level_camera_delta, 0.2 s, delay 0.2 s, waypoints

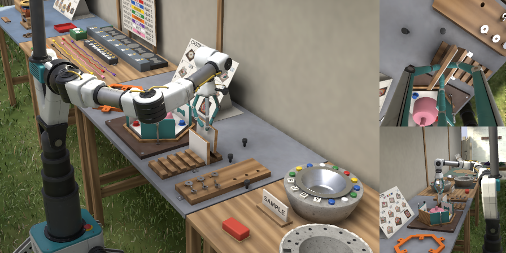R 62 1002 1887, 0 100 0, -86 1 -52, 21, tips 0 -12 200, 17 8 199, -18 7 199. Base. Camera 1138, 0 47 88, 100 1 0

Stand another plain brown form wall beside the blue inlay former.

R458428570499539501486t500511497i498492498m500492499 B500500500
